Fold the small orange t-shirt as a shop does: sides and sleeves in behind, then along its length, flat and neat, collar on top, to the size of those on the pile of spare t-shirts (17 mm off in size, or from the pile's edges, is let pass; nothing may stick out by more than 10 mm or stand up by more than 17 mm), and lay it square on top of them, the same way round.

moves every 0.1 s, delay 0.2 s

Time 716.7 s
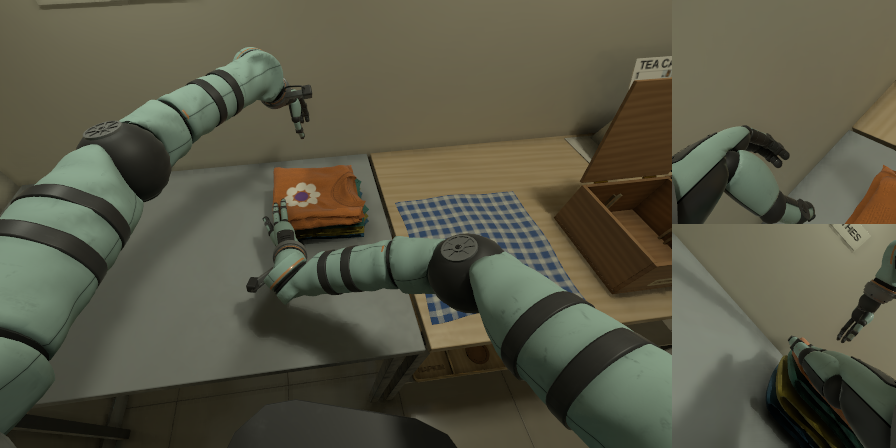C552 R469645353492589544483455588026t547587563i522621581m504630581e539579293 L479605410524597499496500400052t513493605i518428605m503428605e439558318 E508546

Ri501499500m500498505
R501499498
Rm500498502
R501500499
Ri500500501
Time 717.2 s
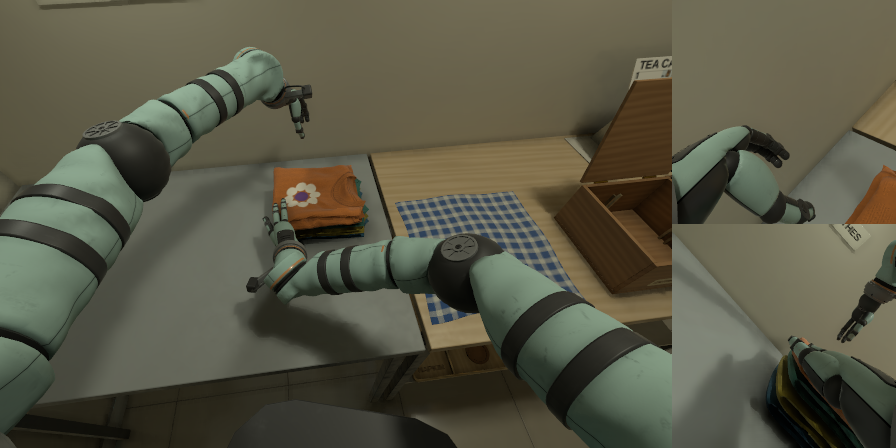C552 R469645353492589544483455588025t547587563i523620581m504629585e539579293 L479605410524597499496500400052t513493605i518428605m503428605e439558318 E508546

hold
Rm500499501
R501500499i499499501
R501501499i499499501
hold
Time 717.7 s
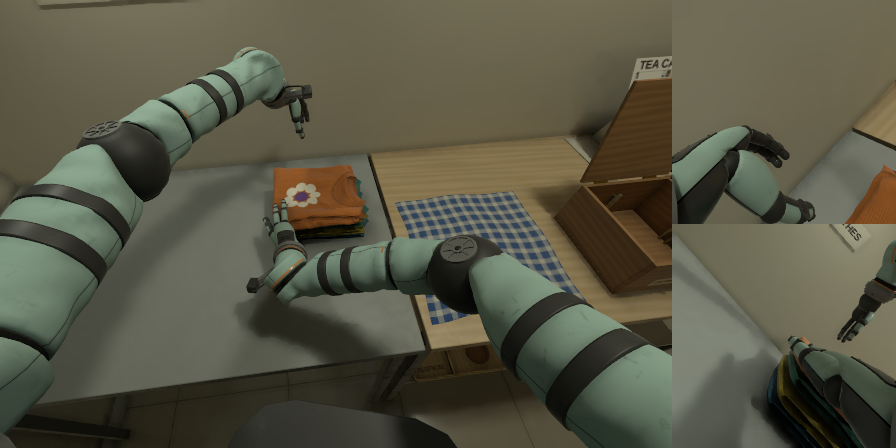C552 R469645353492589545483455588025t547587563i523621581m504629585e538579293 L479605410524597499496500400052t513493605i518428605m503428605e439558318 E508546

Rm500499502
hold
Rm500498503
R501500499
Rm500498502
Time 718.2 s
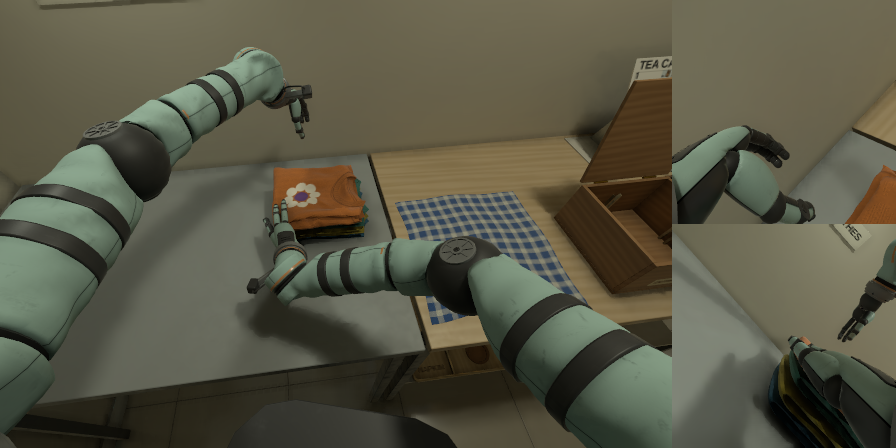C552 R469646353492589545483455587026t547587563i522621581m503630584e538580293 L479605410524597499496500400052t513493605i518428605m503428605e439558318 E508546

R501499499i500499502m500497503
hold
Ri500498502
Rm501497503
hold
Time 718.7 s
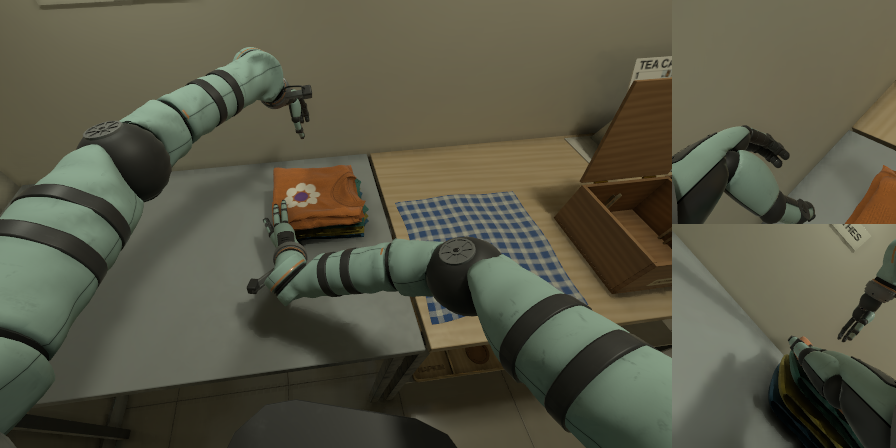C552 R469646353492589545483454587026t547587563i522621581m503629585e538580293 L479605410524597499496500400052t513493605i518428605m503428605e439558318 E508546

R501496499
R502492498e505501501
R502486498e509502502
R502482499499501501500e511501503
R503479500i500501499m500501499e512500503
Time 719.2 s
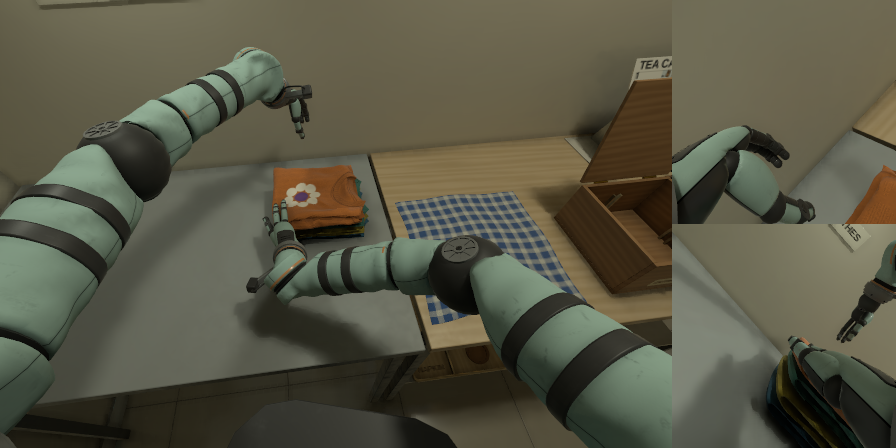C552 R469644353492589544483455588024t547587563i522619582m504627587e541580294 L479605410524597499496500400052t513493605i518428605m503428605e439558318 E508546

R504478499499500500500m500502498e512497504
R507479500499499500500e513492506
R510482501499498500500e514489507
R513484502498498500500
R515486503498498500500
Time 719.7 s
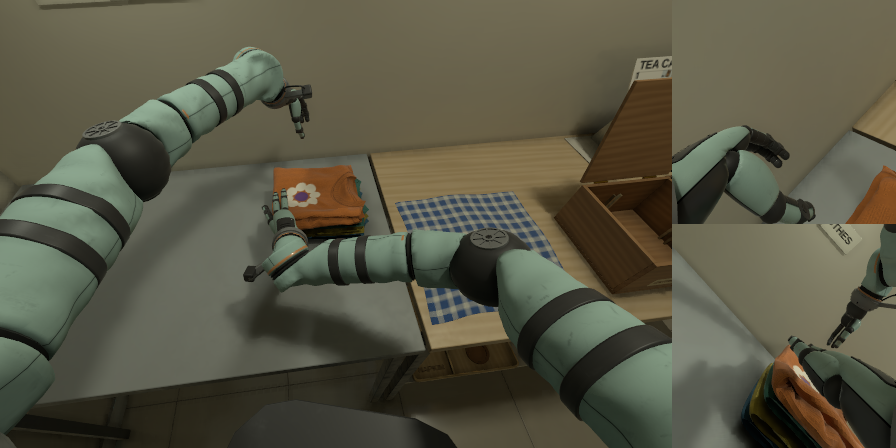C552 R471633353491590542483457588025t547587563i522620582m504628586e548577297 L479605410524597499496500400052t513493605i518428605m503428605e439558318 E508546

R515489503499498500500
R513491502499498499500
R510494501
R508496501
hold
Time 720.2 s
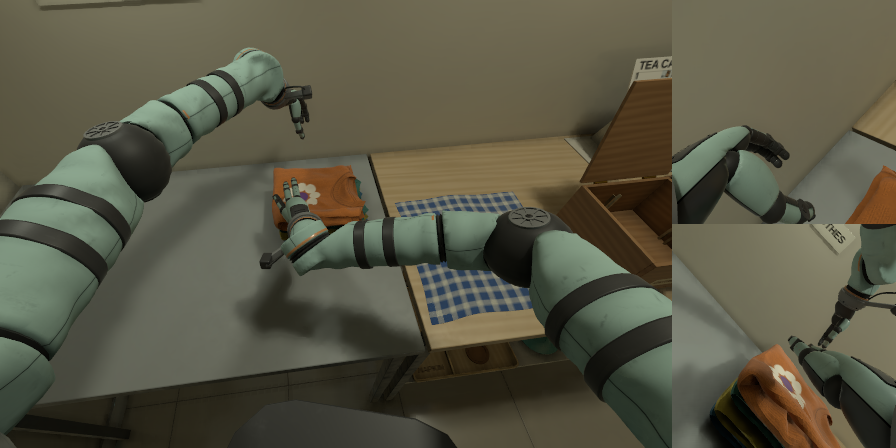C552 R478628355491591540479459589025t547587563i522620582m504629586e556573299 L479606410524597499496500400052t513493605i518428605m503428605e439558318 E508546

R502498499
hold
R501498499
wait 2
R502497500498500500500
R504495500497500500500
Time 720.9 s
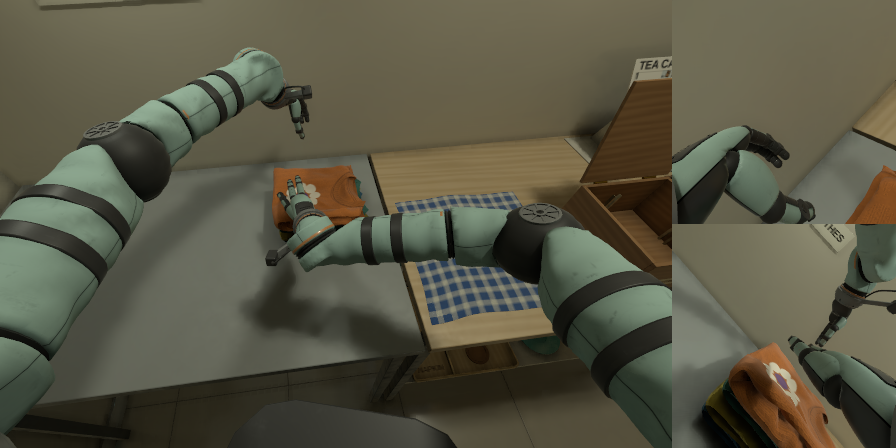C552 R480628355491591540479459589025t547587563i522620582m504629586e557572299 L479606410524597499496500400052t513493605i518428605m503428605e439558318 E508546

R507492501495500499500
R509490502493500499500
R510488504492501499500e504483505
R511487504491501498500
R512487504490501497500
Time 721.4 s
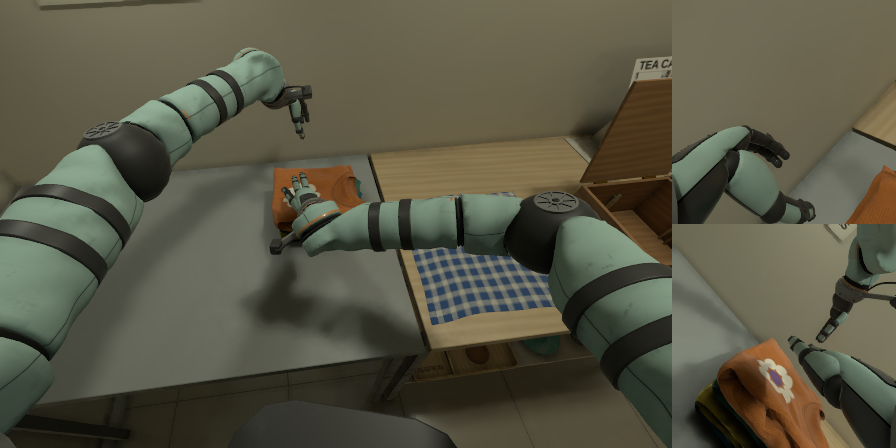C552 R483624357492595530479470593025t547587563i522620582m504629586e560567301 L479605410524597499496500400052t513493605i518428605m503428605e438558318 E508546

R512487504490501498500
R512488504490502498500
R513488504490502498500
R512490504490501498500
R512490504490501498500
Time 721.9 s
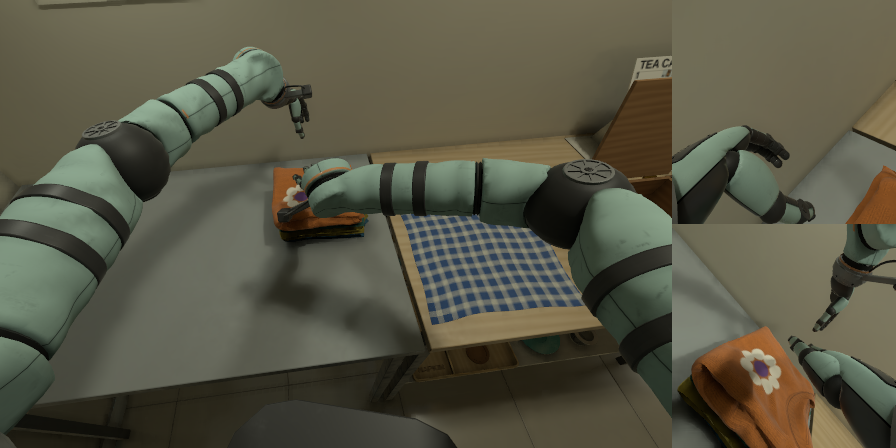C552 R490618359497599511481489597025t547587563i522620582m504629586e562558302 L479605410524597499496500400052t513493605i518428605m503428605e438558318 E508546

R512490504490501498500
R512491504490501498500
R511491504490501498500
R511492504490502498500
R512493503490502499500
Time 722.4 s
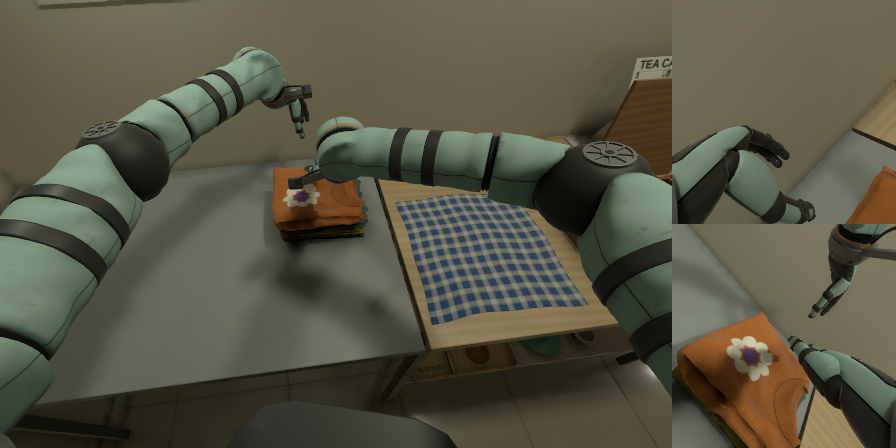C552 R496614361501600492482508598025t547587563i522620582m504629586e562554303 L479605410524597499496500400052t513493605i518428605m503428605e438558318 E508546

R512493503490501499500
R511493504490501498500
R510494503491501498500
R509495502493501499500
R508496502495501499500
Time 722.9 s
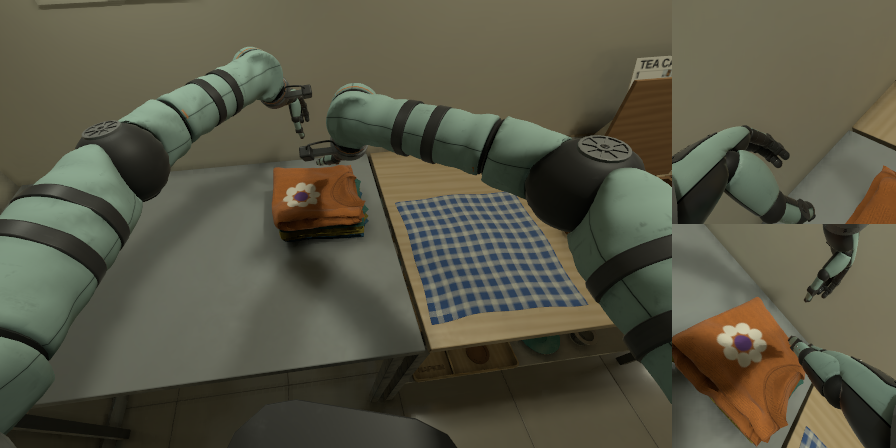C552 R502611363503596472485528595025t547587563i522620582m504629586e559553303 L479605410524597499496500400052t513493605i518428605m503428605e438558318 E508546

R505496501496501499500
R503497499
R503498499499500500500
hold
hold
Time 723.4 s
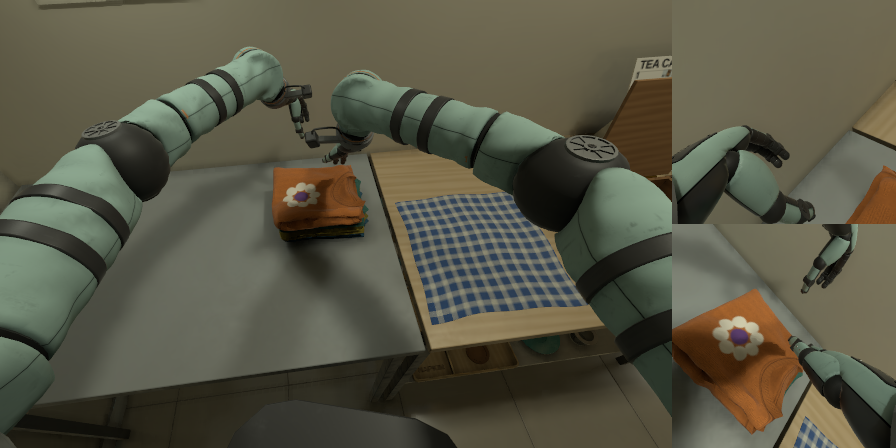C552 R504610364504594466487534593025t547587563i522620582m504629586e556553303 L479605410524597499496500400052t513493605i518428605m503428605e438558318 E508546

hold
Rt503499500i500499501
Rt516484509i499492508m499495505
Rt518460525i497484515m499483513
Rt500436537i496477518m499471517
Rt465422535i496477515m500469514
Rt451436521i498482510m500479508
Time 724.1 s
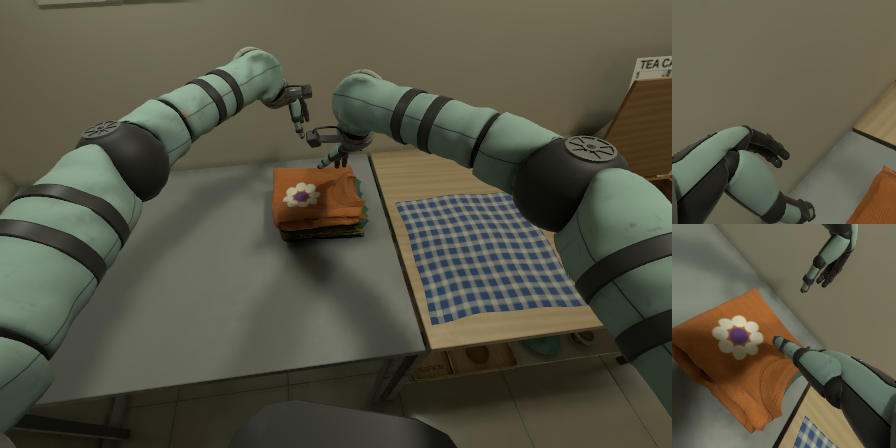C552 R504610364504594466487534593042t564556583i520607595m503613598e556553303 L479605410524597499496500400052t513493605i518428605m503428605e438558318 E508546

Rt462459506m500487503
Rt481480498i500496502
Rt490492498m500497500
R501498497500499499500
R501498496501497499500 L501497495500502500500
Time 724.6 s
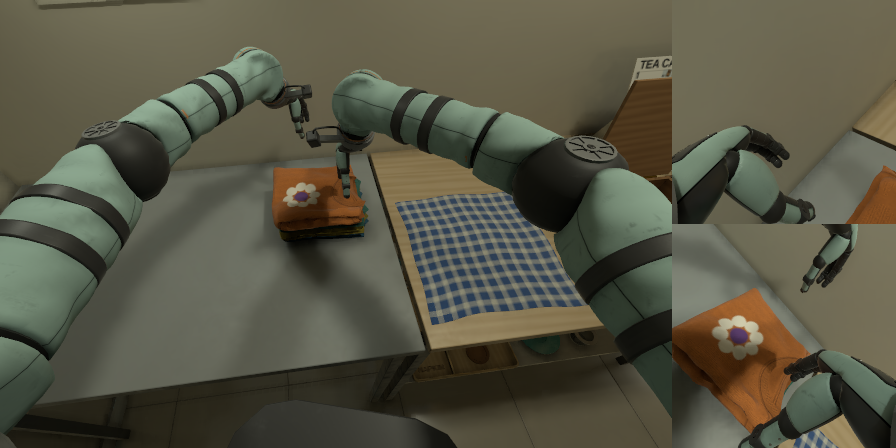C552 R504610364504594466487534593081t517491604i518589604m503590605e556553303 L479605410524597499496500400052t513493605i518428605m503428605e438558318 E508546

R500499494502495500500 L501497493500504501500m500499500
R500499493503492499500t500499500 L501498492501505502500
R500498491504490499500 L501499490501507502500t500501500i500499500
R500499490504488499500 L502499489501509502500
R500500489504487498500 L502499489501510502500t500501500m500499500
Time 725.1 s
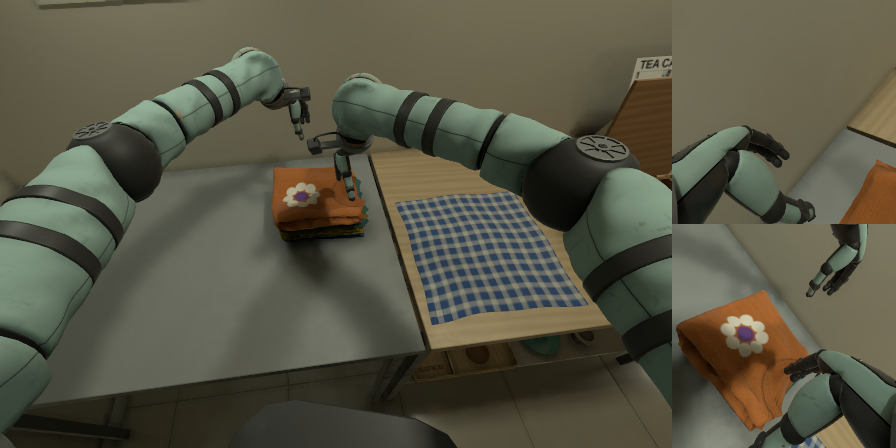C552 R504610362510595471476530592081t513489603i518589604m503590605e560553303 L479605407521598498488501401052t513493605i518428605m503428605e434558317 E508546

R501500489505486498500e512499499 L502500489500510503500
R500500490505486499500 L502500489500510503500t500501500i500499500
R500500491504487499500 L502500489501510502500
R500501491504487499500 L502500489501510502500t500501500m500499500
R500501491505486498500 L502501489501510503500
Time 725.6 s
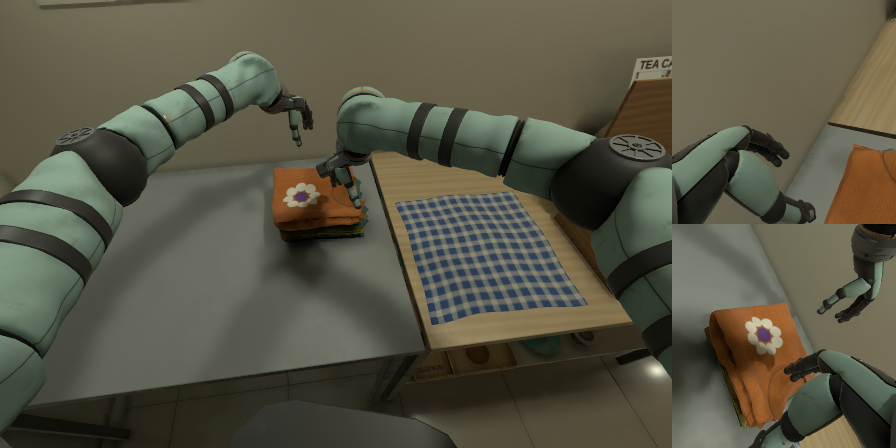C552 R504612358519597483454524586081t513489603i518589604m503590605e567553302 L480606402516599496469501405054t513494605i518427605m503427605e430559317 E508546

R500501491505486498500 L502501489501510503500t500501500i500499500
R500501491504487499500 L503501489501510502500
R499502491504487499500 L503501489501510502500t500501500m500499500
R500502492505486498500 L502502489500510503500
R500502492505486498500 L502502489500510503500t500501500
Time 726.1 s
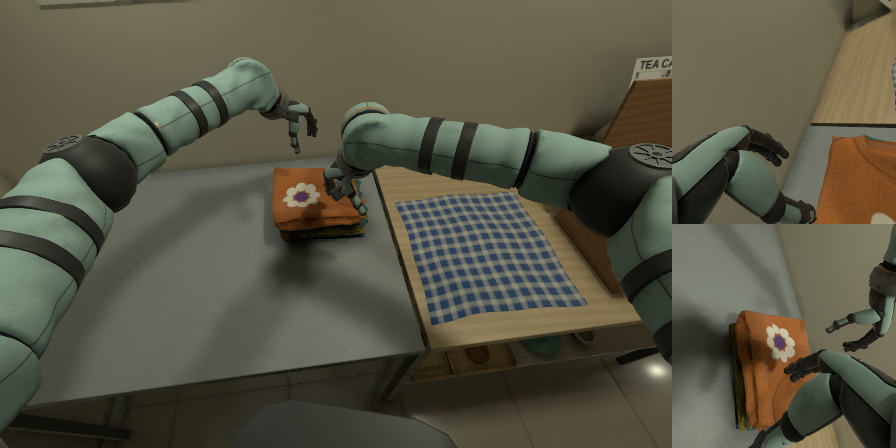C552 R504613354524597498434518573081t513489603i518589604m503590605e572555302 L481608397510599496452502413056t513495605i518426605m503426605e426561316 E508546

R500502492504487499500 L503501489501510502500
R500502493504487499500 L502502489502510502500i500499500
R500502493505486499500 L502503489502511502500
R499503493505486499500 L503503489502512502500t500501500m500499500
R498503494505487500500 L503503488502512502500
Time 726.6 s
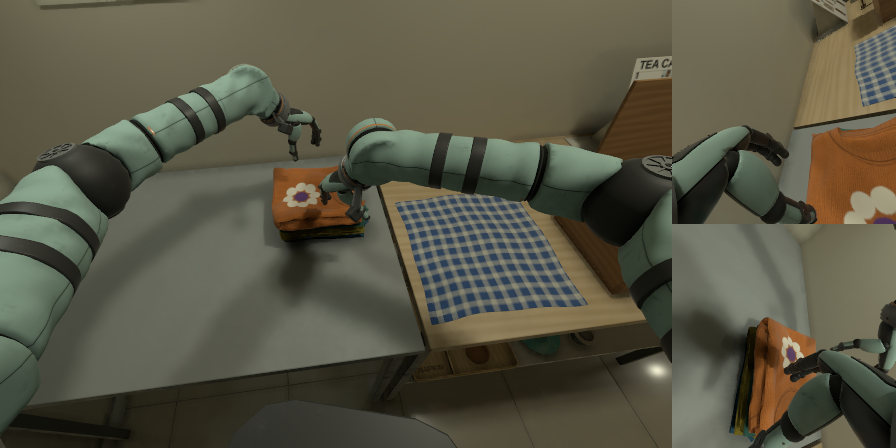C552 R503615351525596514417514554081t513489603i518589604m503590605e577558300 L481610392505600497435501424057t513496605i518426605m503426605e424563315 E508546

R498504494505487501500 L503504488502512502500
R497504494505487502500 L503504488502512501500
R496505494505487502500 L503505488502512501500t500501500i499499500
R495506494505487501500 L503506488502511502500
R494506494505486501500 L503506488503511502500m500499500
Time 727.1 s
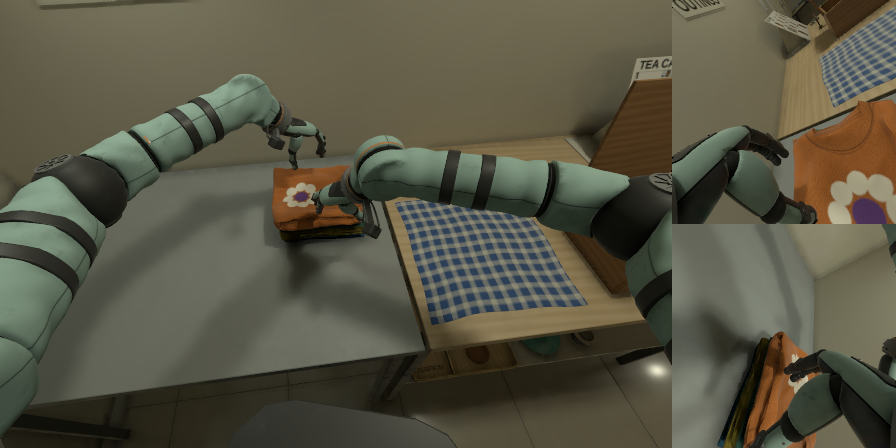C552 R501618349518594529406508533081t513489603i518589604m503590605e581563299 L483614386501600500419501441059t512496605i518425605m503425605e422567313 E508546

R494506494505486502500 L503506489503512501500i500499500
R495506495505487502500 L503507490502512501500
R495507495505487501500 L502507491502512502500
R495507496505487501500 L502508492502512502500t500501500
R496508496505487502500 L502508492502512502500
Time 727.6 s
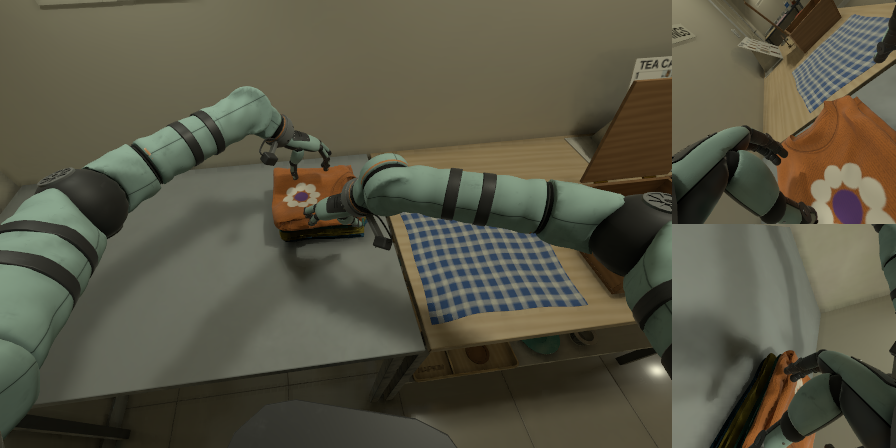C552 R498622347507591541400504508081t513489603i518589604m503590605e582568297 L484618382499600505408501460060t512497605i517424606m503424605e421570312 E508546

R497508497504488502500 L502508493502509501500
R498508499503491501500 L501509495501506501500
R498509500503494501500 L500511496501504501500
R498510501502496501500 L501511496501503500500
R498509501501497501500 L501510497501503500500
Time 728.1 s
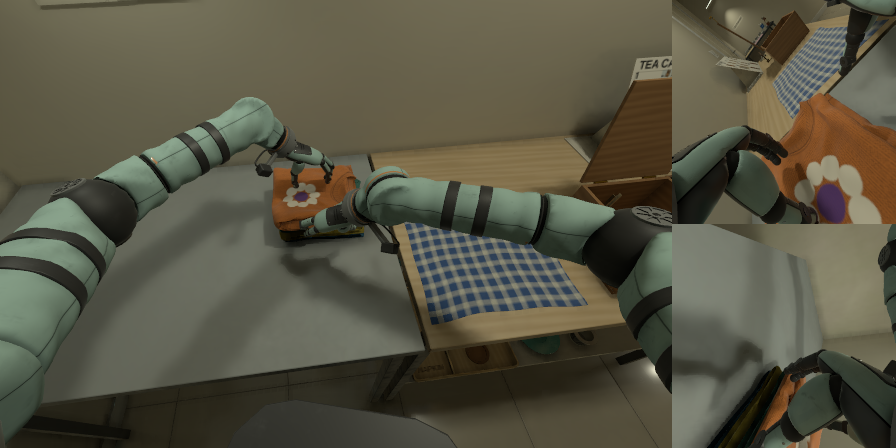C552 R495627347496588548401502488081t513489603i518589604m503590605e582572296 L484624379498600509403500475061t512498605i518424606m503424605e422574311 E508546

R499507501501497501500 L500509497501502500500
R500505501501498501500 L500506498501502500500
R500503500501499500500 L501503498
R500501499501499500500 L501501498
hold
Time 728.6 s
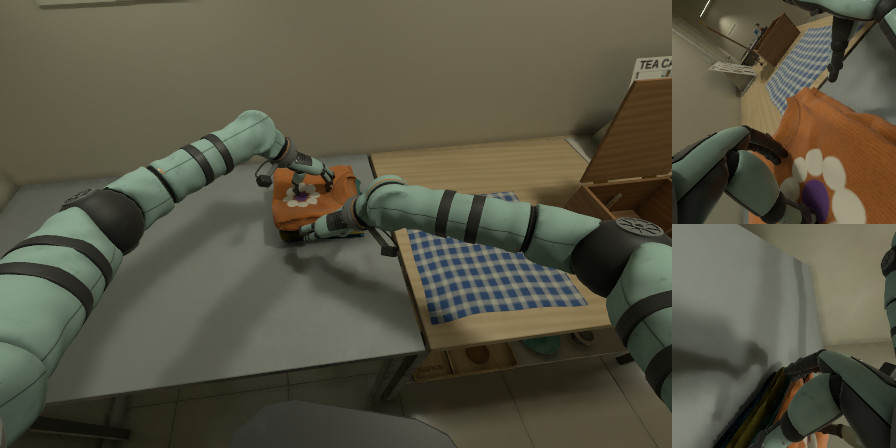C552 R494632348493587549401501484081t513489603i518589604m503590605e580575295 L485629379498599510402500479061t512498605i518424606m503424605e423577311 E508546

hold
hold
hold
L500499499
L500499500
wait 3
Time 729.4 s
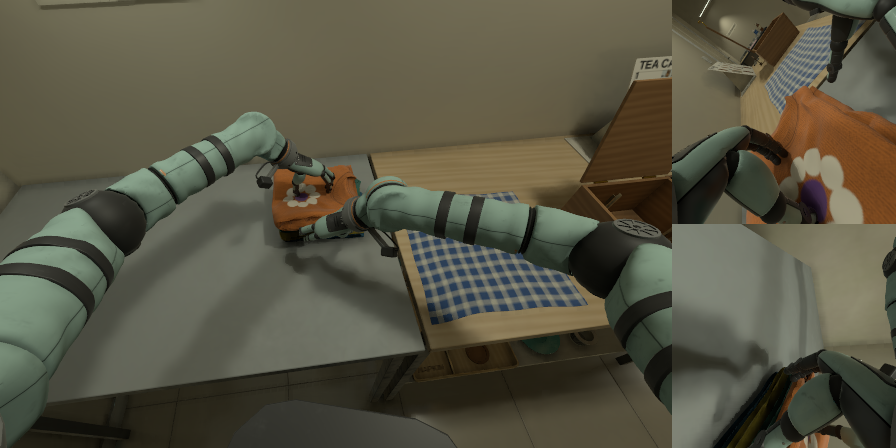C552 R494632348492587550401501483081t513489603i518589604m503590605e580575295 L485630379498599510402500479061t512498605i518424606m503424605e424577311 E508546

hold
L500499499
L500501499
L500502499
hold
Lt500500499
hold
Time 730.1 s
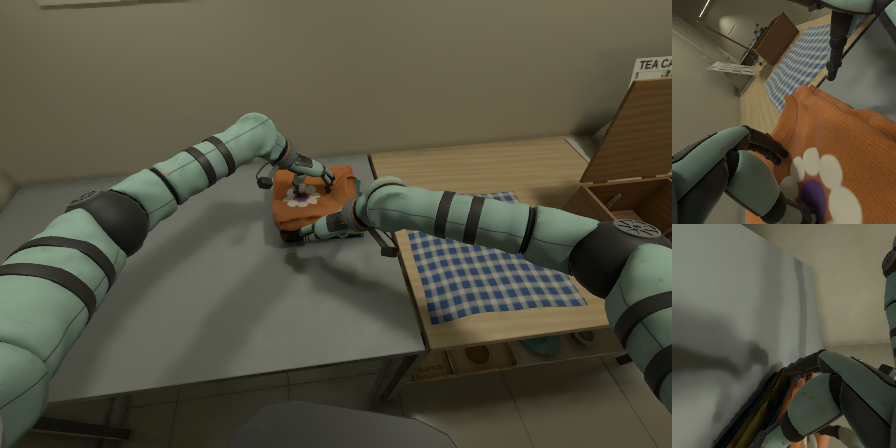C552 R494632349492587550401501483081t513489603i518589604m503590605e580575296 L485630379498599510402500479061t513498605i518424606m503424605e424578311 E508546

Lm500499500
hold
Li500499500
L500500499
Lt500500501
hold
hold
Li500500499
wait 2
R500499500
R500499501
R499498502 Li500500501
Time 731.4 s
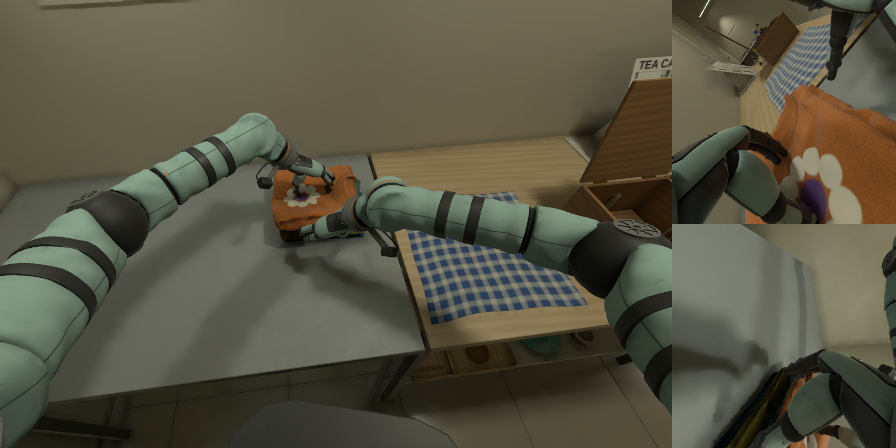C552 R494632349492587550401501483081t513489603i518589604m503590605e580575296 L485630379498599510402500479062t513498605i518424605m503423605e424578311 E508546

R499498503
R499498503
R500498504500500501500 Lt499500500
R500499504
R499499503
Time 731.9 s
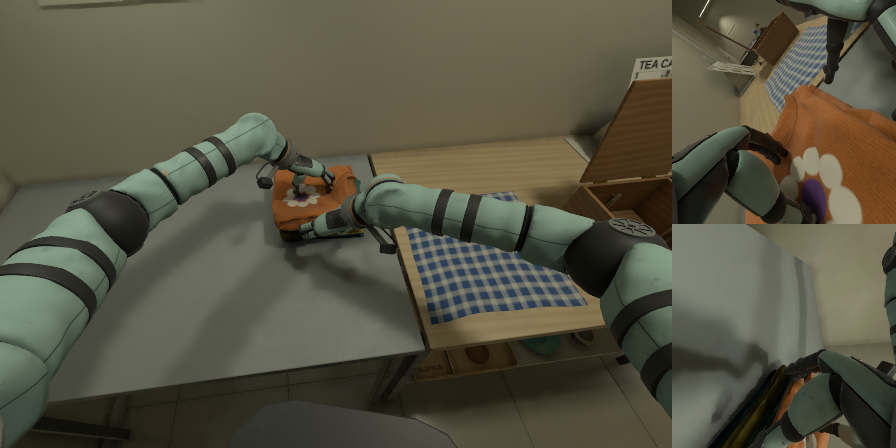C552 R494632351492587549401501483081t513489603i518589604m503590605e579576296 L485630379498599510402500479061t513498605i518424605m503423605e424578311 E508546

R499498503
R500498504
R500498504
R500497504
R500496503
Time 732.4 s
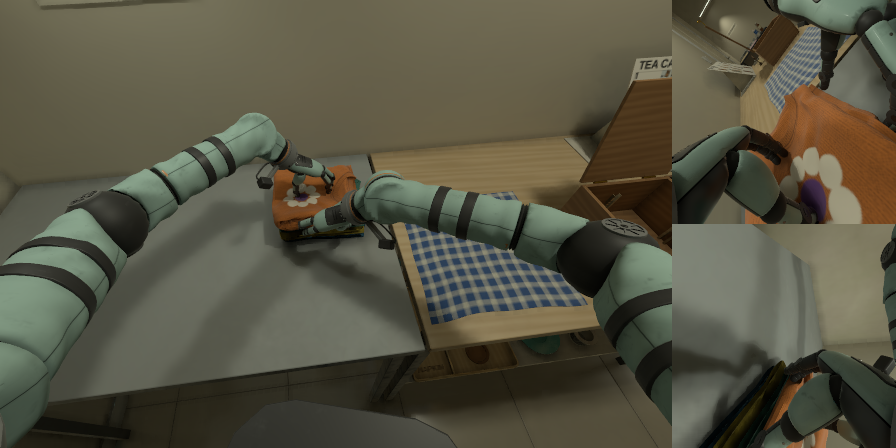C552 R494632353492587549401500483081t513489603i518589604m503590605e577576296 L485630379498599510402500479061t513498605i518424606m503423605e424578311 E508546

R500496503 Lt499500499
R499496503
R499497503
R500497503
R501497504
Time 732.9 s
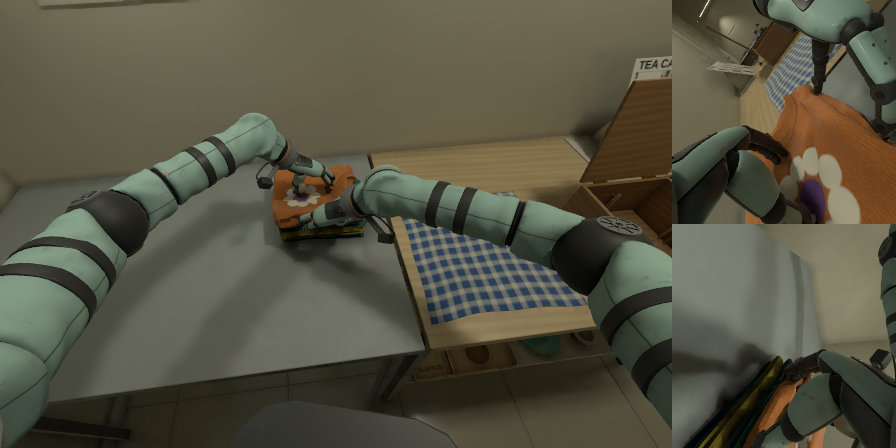C552 R493631356491587549401500483081t513489603i518589604m503590605e575575297 L485630379498599510402500479061t512498604i518424606m503423605e424578311 E508546

R500497504
R500498503 Lt500500501
R500499502
hold
R500499500 Li500499499
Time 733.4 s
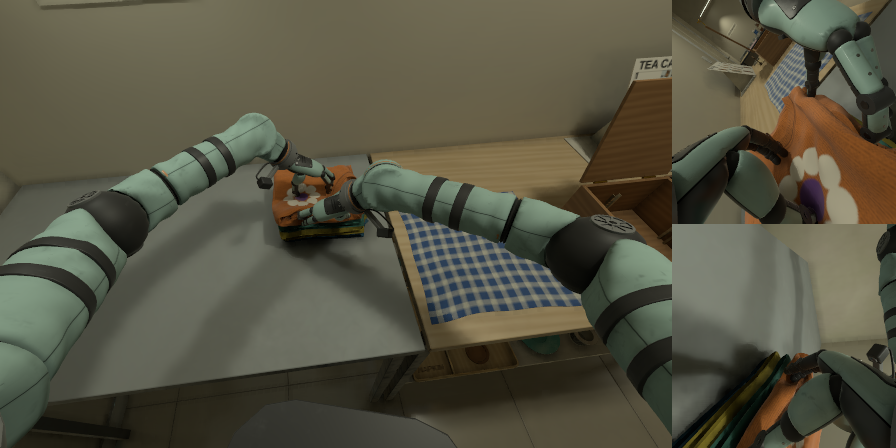C552 R493630358492587549401500483081t513489603i518589604m503590605e574575297 L485630379498599510402501479062t512498604i518424606m503423605e424578311 E508546

hold
hold
Rt500501500
hold
Li500500501
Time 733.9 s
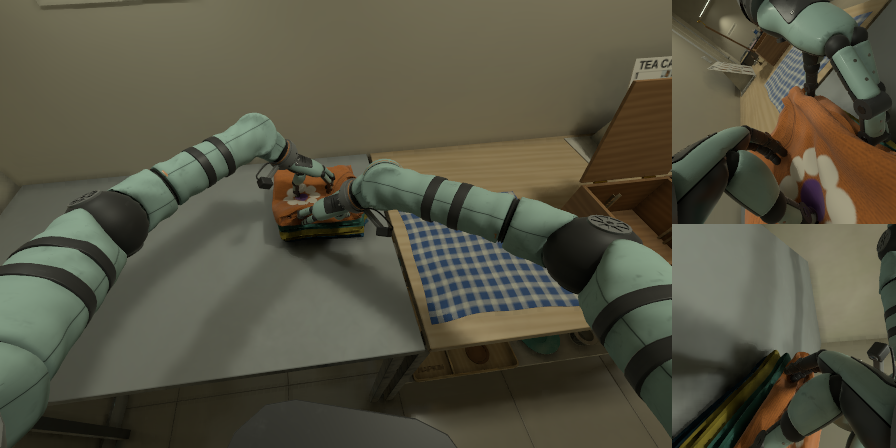C552 R493630358492587549401500483081t513489603i518589604m503590605e573576297 L485630379498599510402500479062t513498605i518423605m503423605e424578311 E508546

hold
hold
R500499500
hold
Lm501500500
hold
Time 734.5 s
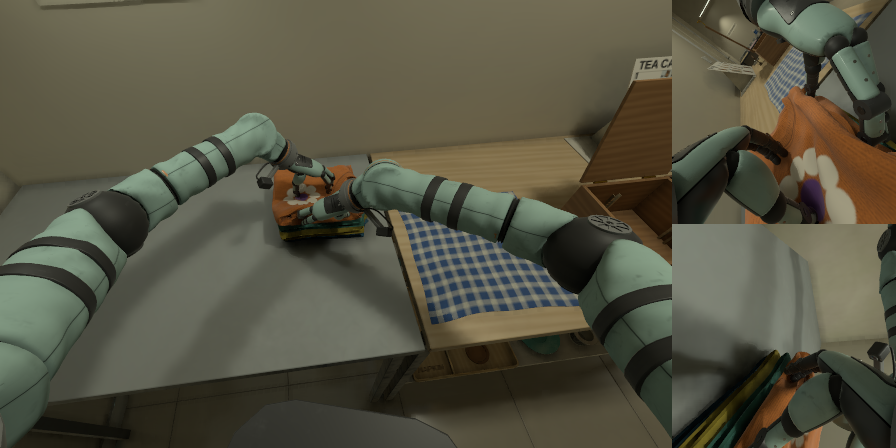C552 R493630359492586549401500483081t513490603i518589604m503590605e573576297 L485630379498599510402500479061t513498605i518424606m503423605e424578311 E508546

Rt500501499
R500498499t500500499 Lt500501499
R500497498t500499499 L500501498
R501495498t500498500 Li499500500m499500500
R502493497t500499501 L500500499
R501491495
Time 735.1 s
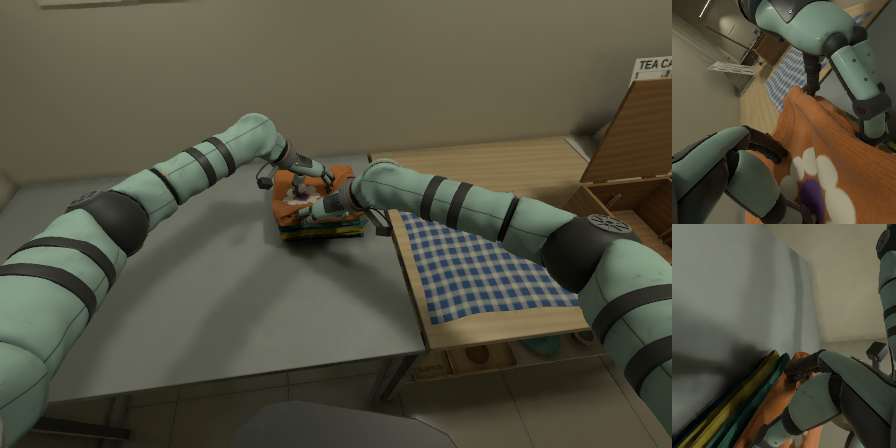C552 R493630359492587549401500483081t513489602i518589604m503590605e574575297 L485631379498599510402501479062t513498604i518424606m504424605e424578311 E508546

R501490493t500501501
R502489492e506491502
R501489492499500500500 L500501499t500500501
R501490491 Li500500499
R501490491 Li501500499
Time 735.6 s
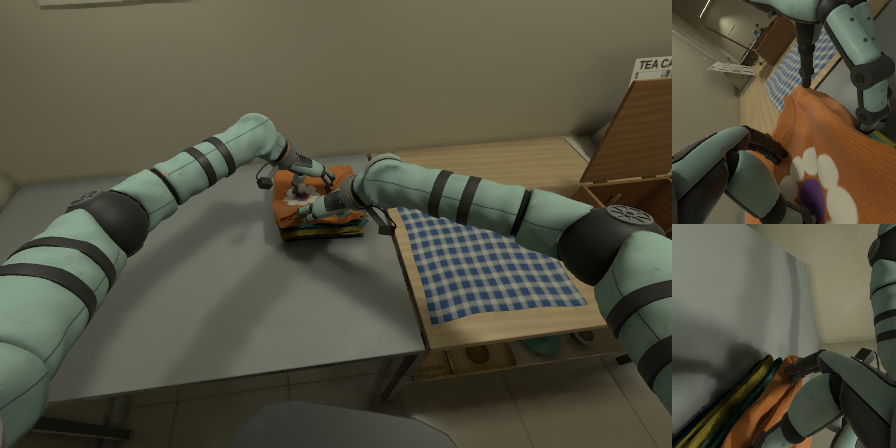C552 R493625355492587549401500483081t513489603i518589604m503590605e577571298 L485631379498599510402501479062t513498604i517424606m503424605e424578311 E508546

R501490491
R502490492
R502491492
R501492493 Lt500499500i500500501
R500493494 L500501499
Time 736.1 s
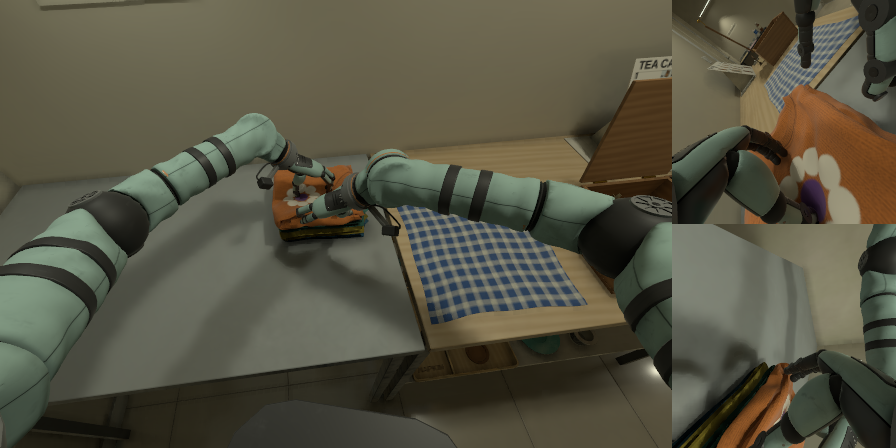C552 R494620351492587549401500483081t513489603i518589604m503590605e581568298 L485631379498599510402500479062t513498605i518424605m503424605e424578311 E508546

R500495495
R501497497
hold
hold
hold
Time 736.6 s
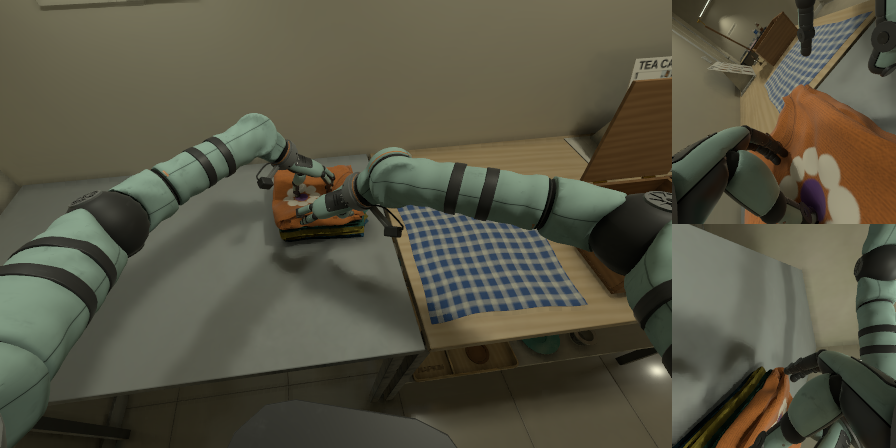C551 R494619349492587549401500483081t513489603i518589604m503590605e582567298 L485631380498599510402500479061t513498605i518424605m503424605e424578311 E508546

R501498498500501501500 L500499498
R503498497500503502500 L500497498t500500499m500499501
R505498497499505503500 L500494499
R507498496498507504500 L500490499500499500500t500501500i500499500
R508498494498508505500 L500487499m500499500
R510498493498509505500 L500486498500499501500
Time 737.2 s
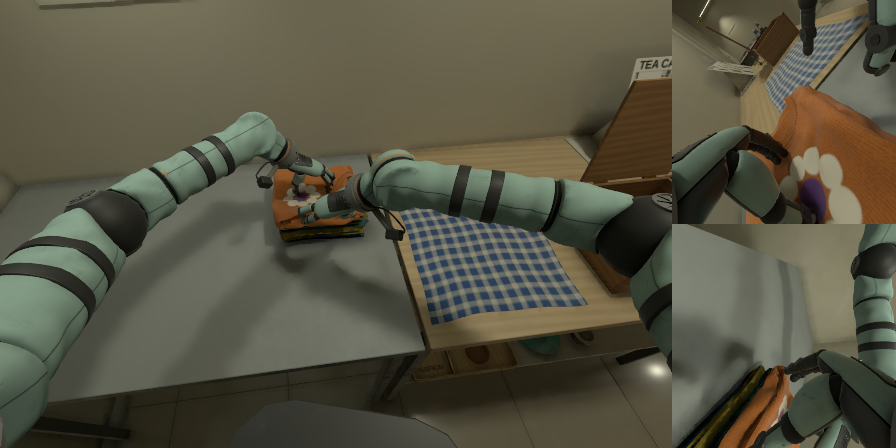C552 R496618348491587548401496489081t513489603i518589604m503590605e585567296 L484629379498599510402500479062t513498604i518424606m503423606e423577311 E508546

R510498494497510505500 L500487498500498501500m500500499
R510498494497511506500 L500489499500498500500t500501500i500499500m500499499
R509498494497511506500 L500490500499495499500
R509499495498510505500 L499492500498491499500t500502500i500498500m500498500
R509499495498510505500 L497493501498489499500
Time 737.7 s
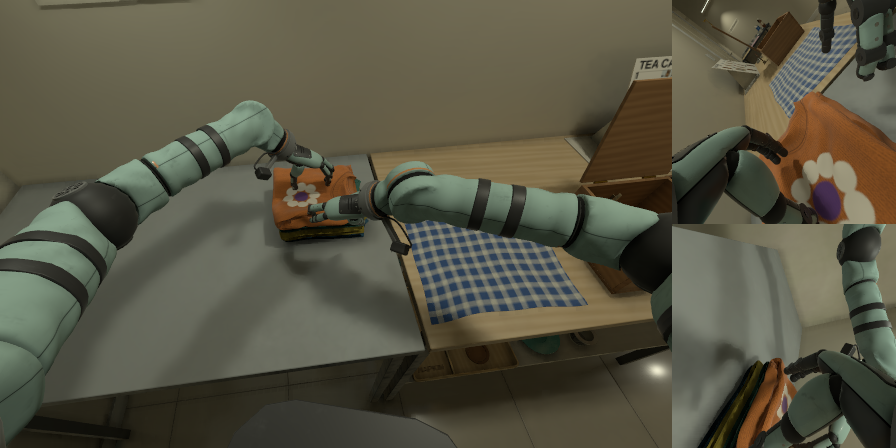C552 R501618346491589545401486509081t513489603i518589604m503590605e592572292 L484623379497599510403500476064t513499604i518423606m503422605e421574311 E508546

R509499494497510506500 L496492502498488499500t500502500i500498500m500498500
R509498494497510506500 L496493503498487499500m500499500
R508498495498510505500 L495494503498487499500t500502500i500498500m500498500
R508499495498510505500 L494494504498488499500
R508499496498511506500 L494494505498488499500t500502500i500498500m500498500
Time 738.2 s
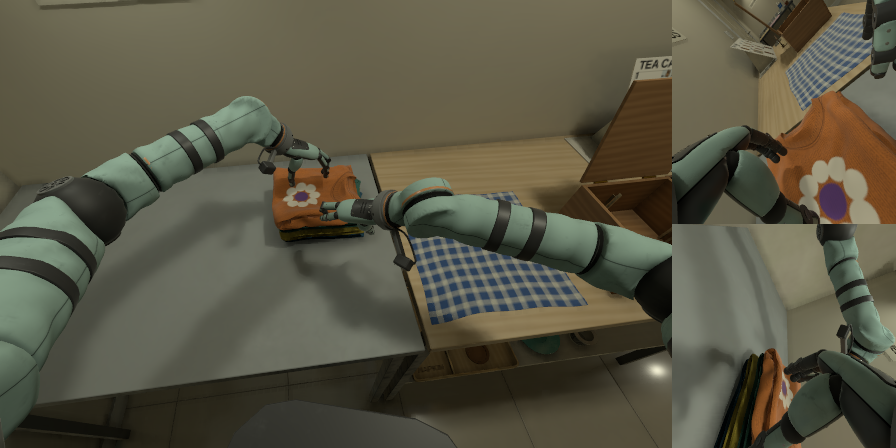C552 R506618343490590542407477528081t513489603i518589604m503590605e597579286 L482620381497600505411500454068t513501604i518420606m503420605e418571311 E508546

R508499496498511506500 L494494505498487500500
R508499495498510505500 L494495505499487500500t500502500i500498500m500498500
R508499496498510505500 L493495505499488499500
R507499496498510506500 L493496505498488499500t500502500i500498500m500498500
R506499496500510506500 L494497505498488499500
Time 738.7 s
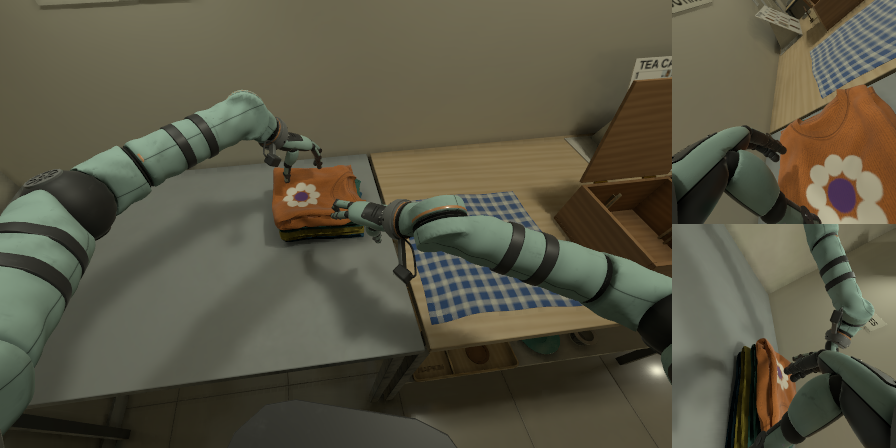C552 R510618341489591540417469547081t513489603i518589604m503590605e600588279 L479618384498600501424499435074t512504604i518417606m503418605e417569311 E508546

R507500496502510506500 L494497504498488499500t500501500m500498500
R507501496503510505500 L495498503498488499500t500501500
R506502496503511505500 L496498503499488499500t500501500i500499500m500498500
R506503496503511506500 L495499504499489499500
R506504496503510506500 L495499503499490498500t500501500i500499500
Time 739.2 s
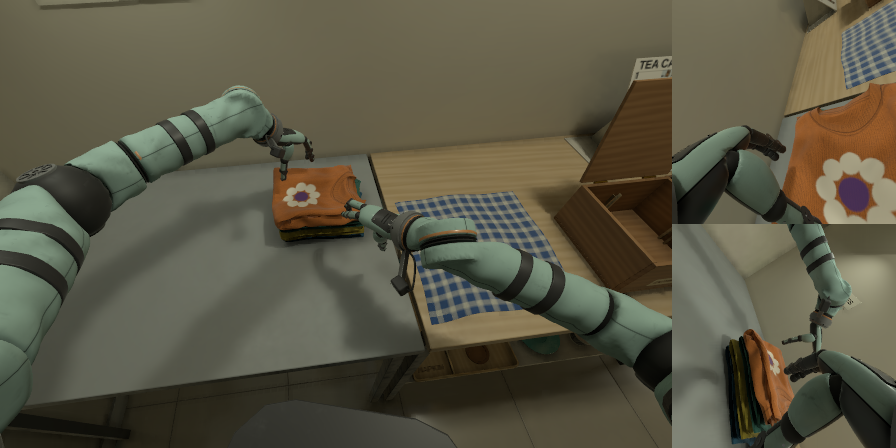C552 R514619340487589544432460562081t513489603i518589604m503590605e599599270 L476617387501600496442498419078t512506604i518415605m503415605e417567312 E508546

R506505496503510505500 L496499503499490498500m500499500
R506505496503510505500 L496500503499489499500t500501500i500499500m500499500
R506506496503511506500 L495500503499489499500
R506507496503511506500e489518480 L496500503499489498500t500501500i500499500m500498500e502497501
R506507496503510505500 L496500503499489498500
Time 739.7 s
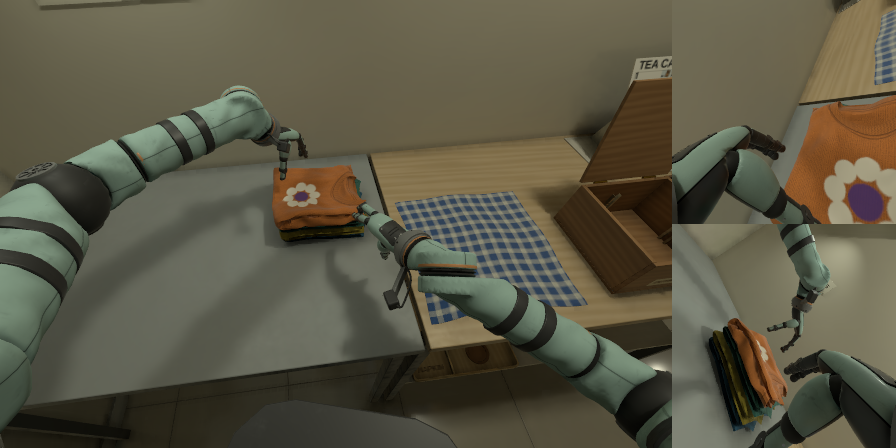C552 R517621339487585550450450571081t513489603i518589604m503590605e595611259 L473618390505600495459497409080t512508604i518414605m503414605e417567312 E508546

R505508496503510505500 L496501503499490499500t501502499i500498499
R505509497503511506500 L496502502499490498500
R505508497503511506500 L496502502499489498500i500498499m500499500
R504508497503510505500 L496502502499490499500t500501500
R504508497503509504500 L497502502499491499500t500500501i499500500m501500500
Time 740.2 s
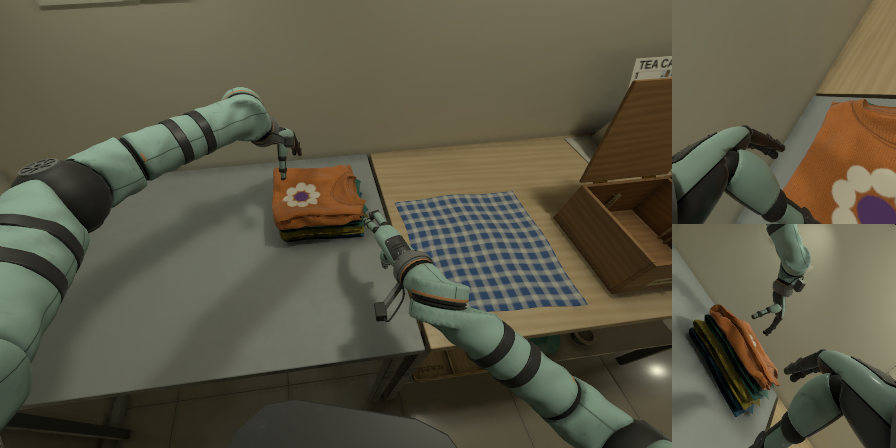C552 R520626338488581557471442577081t513489603i518589604m503590605e587620247 L471619392510599494479496402080t513509603i518413605m503412605e417566312 E508546

R504507498503508504500 L498502502499492499500t500501500i500499500m500499500
R503505498502506503500 L498502501500493499500
R502503498501504502500 L498501500500495499500
R501501499501503502500 L499500499500497499500
L500499499
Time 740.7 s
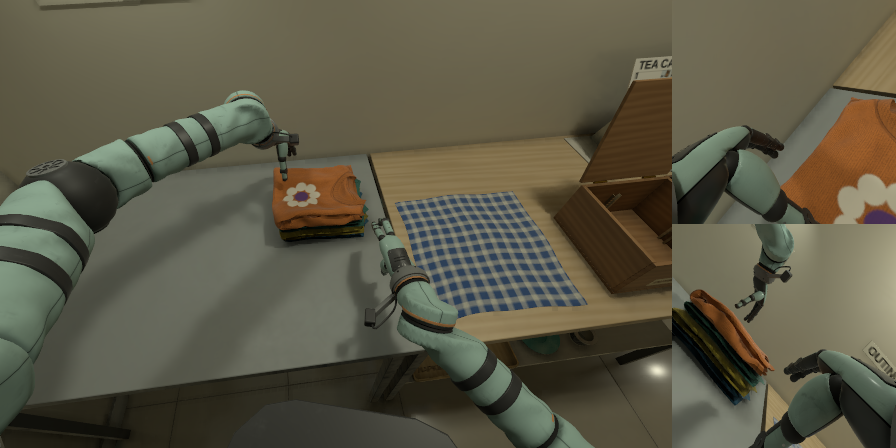C552 R522631337491578562487438577081t513489603i518589604m503590605e580624239 L469621393513599494494495400080t513511603i518410604m503411605e419567313 E508546

R500499499
L500498499
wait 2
L500499499
L500501499
L500503498
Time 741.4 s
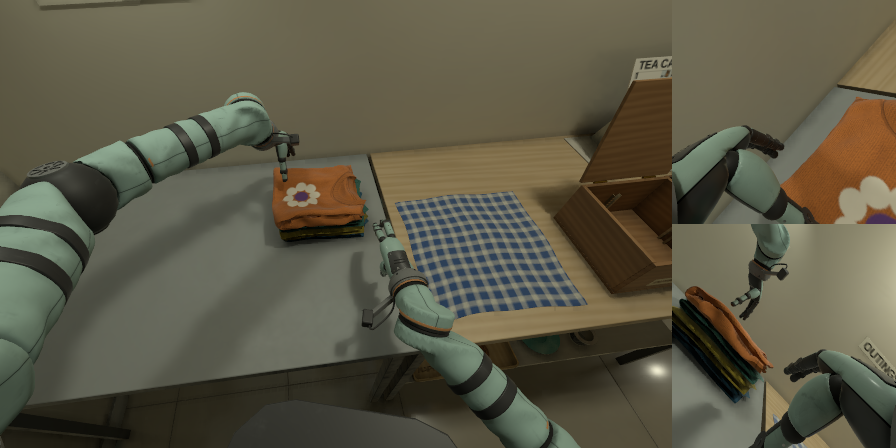C552 R522631337491578562489437577081t513489603i518589604m503590605e579625239 L469622394514599494496495400080t513511603i518411604m503411605e419567313 E508546

L500505498
L500506499
L500507499
L500507498
L500507498
